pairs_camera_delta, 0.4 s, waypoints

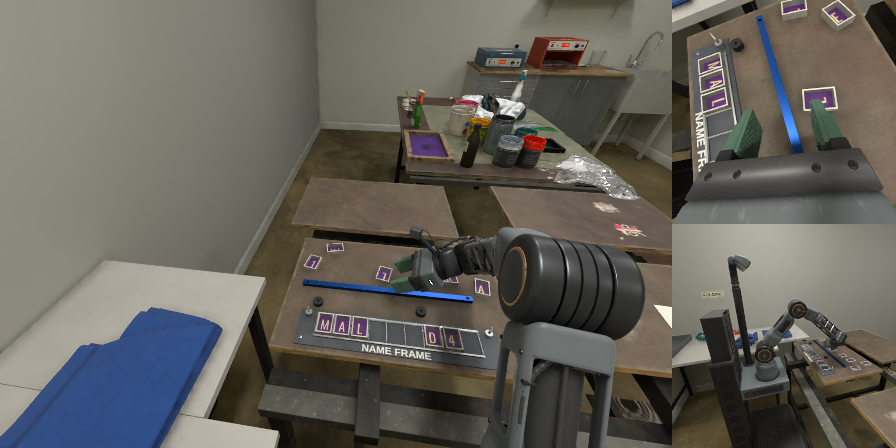R 165 134 735, -77 34 54, 29 -58 76, 61. Base. Head 9 37. Camera 628, 0 -79 -61

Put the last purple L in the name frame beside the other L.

position x=-29 y=-26 z=+64 rotation rx=+0.3 ry=+3.9 rz=+2.7 | head pan=-0.1 tilt=+0.1
